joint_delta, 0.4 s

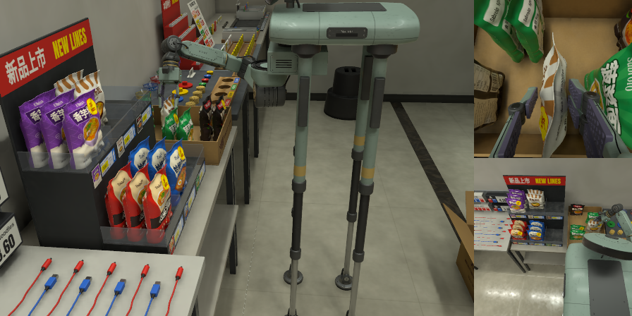R joints 78 86 -68 108 -61 96 -54, 638 -86 931, 0 50 -87, 100 1 0, 46. Torso joints 602. Base. Camera 122 1597 1568, 13 -88 -46, -99 -13 -3

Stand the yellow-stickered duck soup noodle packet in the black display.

R499499499499499502495493
